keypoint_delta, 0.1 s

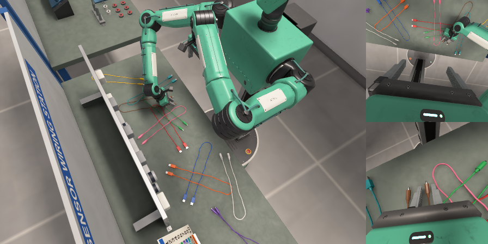R -27 1193 787, 56 82 14, 24 0 -97, 24. L 87 724 678, 0 100 0, -49 0 87, 110. Base. Camera 1216, 3 88 48, 100 -3 0

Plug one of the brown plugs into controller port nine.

R503509501499500500499500500 L500500500500500500500500500 B500500500
